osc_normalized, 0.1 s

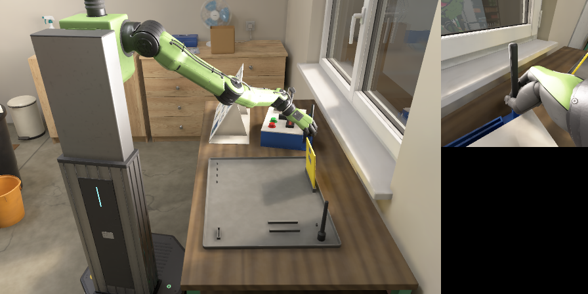R 358 -768 91, 39 -41 -82, -73 -68 0, 2, tips 29 41 120, 22 55 124, 4 61 125, -11 43 56. Base. Camera -1111 -653 825, 85 18 -49, 19 -98 -2

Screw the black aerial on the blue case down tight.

[0.000, 0.000, 0.000, 0.000, 0.000, 0.000, 0.81, -0.009, -0.011, 0.006, -0.001, 0.018, 0.005, -0.001, 0.016, -0.001, 0.000, 0.000, 0.007, 0.000, 0.000, 0.000]
